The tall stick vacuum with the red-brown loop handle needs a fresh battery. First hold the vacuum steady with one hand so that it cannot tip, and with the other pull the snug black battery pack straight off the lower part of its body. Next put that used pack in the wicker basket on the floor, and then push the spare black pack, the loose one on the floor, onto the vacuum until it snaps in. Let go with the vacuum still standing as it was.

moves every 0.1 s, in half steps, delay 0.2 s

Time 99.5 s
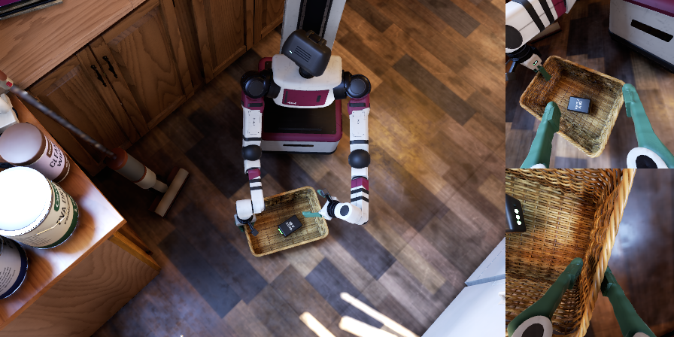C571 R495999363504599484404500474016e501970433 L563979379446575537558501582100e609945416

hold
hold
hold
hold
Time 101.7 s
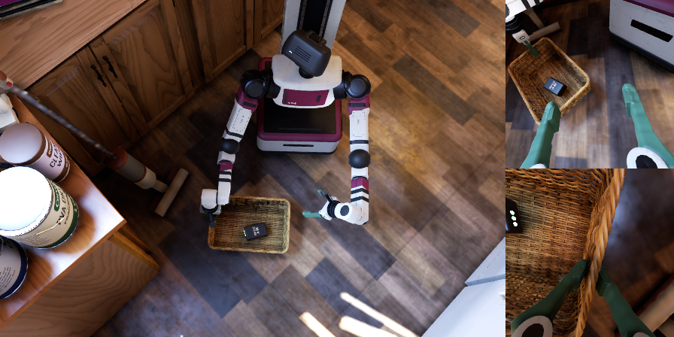C571 R453999375498599483401500514007e475972442 L563979379446575537558501582100e609945416

R481500507
hold
R499502501500502500500
hold
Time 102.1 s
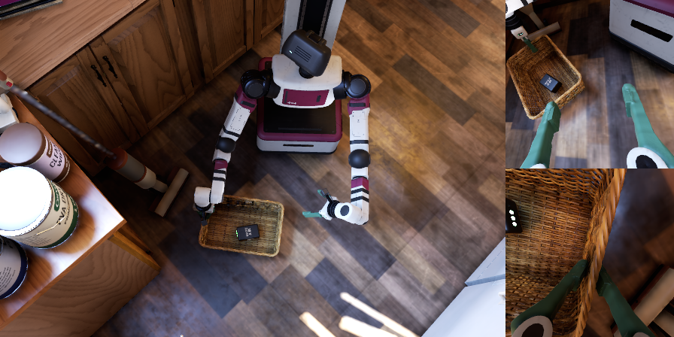C571 R448999377497599484402500518007e473971443 L563978379446575537558501582100e609945416

R500502500500502500540
R500502500500502500540
R500502500500502500540
R500502500500502500540
R500502500500502500540
R500500500500502500540
R500498500500500500537
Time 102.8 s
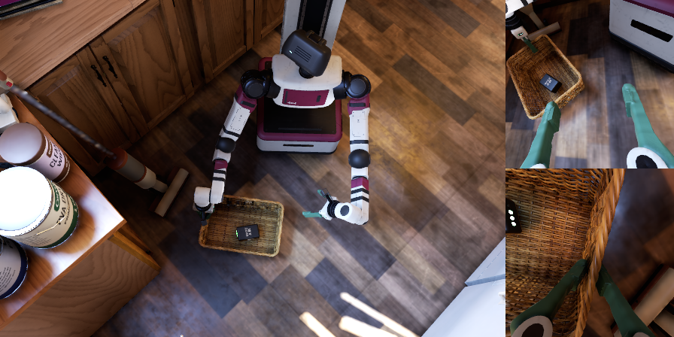C571 R448999377497599484402500518018e473971443 L563979379446575537558501582100e609945416

L500500500
hold
hold
hold
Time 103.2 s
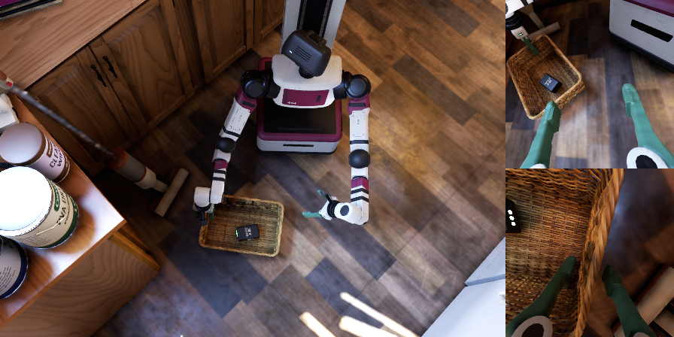C571 R448999377497599484402500518053e473971443 L563979379446575537558501582100e609945416

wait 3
R500496500500500500510
R501480504
R501458507
R503438509
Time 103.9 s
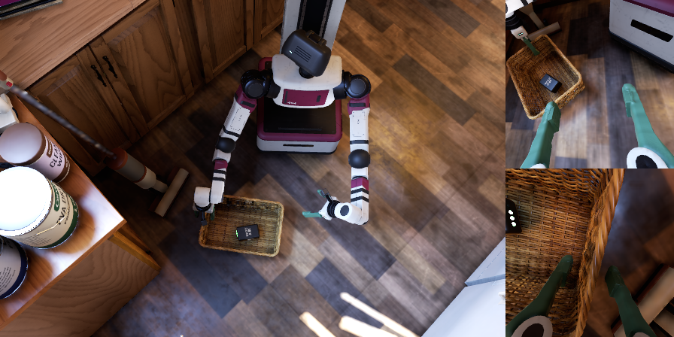C571 R448999377497599484402500518055e472971443 L563979379446575537558501582100e609945416

R501426510
R501422507
R500422503
R500432500
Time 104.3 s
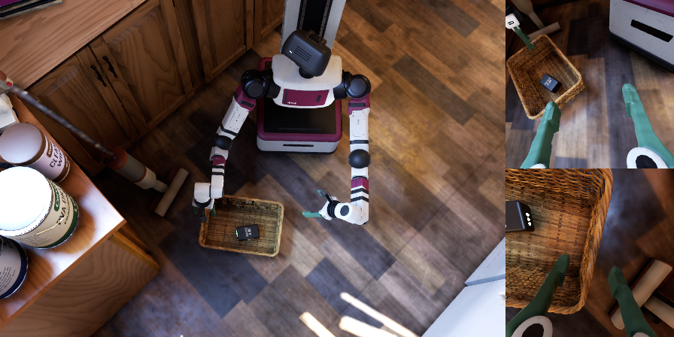C571 R449999379496599483402500518065e468970445 L563979379446575537558501582100e609945416

R500450500
R500472500
hold
R500500500500500500500
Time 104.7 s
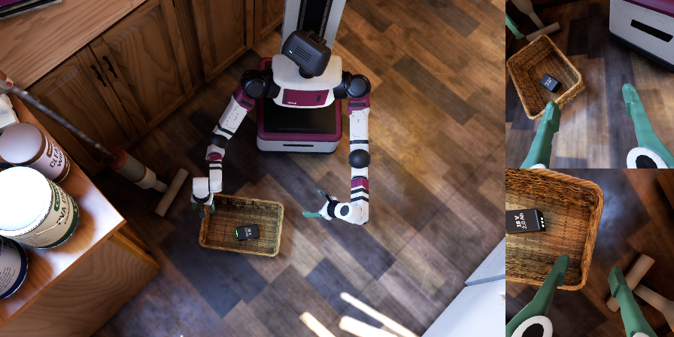C571 R449997379497599484402500518065e465965443 L563979379446575537558501582100e609945416

R500500500
hold
hold
hold
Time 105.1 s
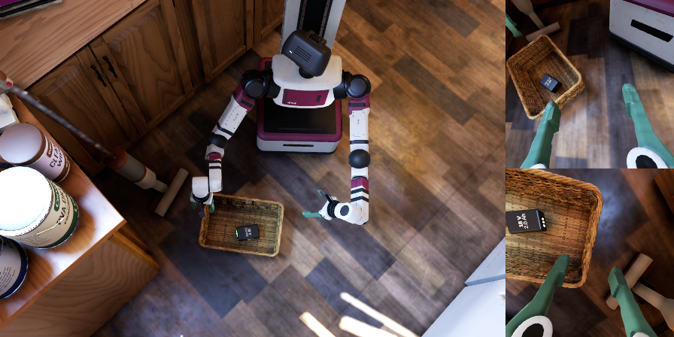C571 R449997379497599484402500518065e465965443 L563979379446575537558501582100e609945416

hold
hold
hold
hold
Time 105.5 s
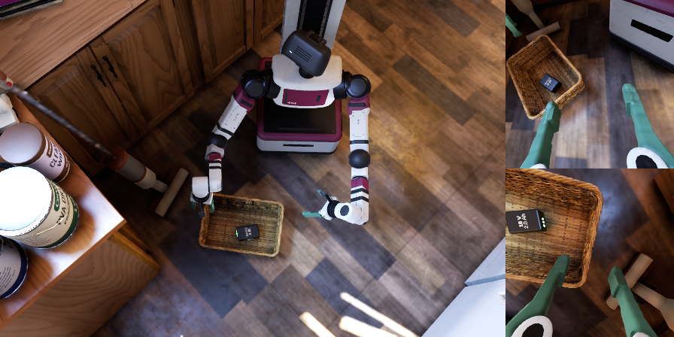C571 R449997379497599484402500518065e465965443 L563979379446575537558501582100e609945416

done
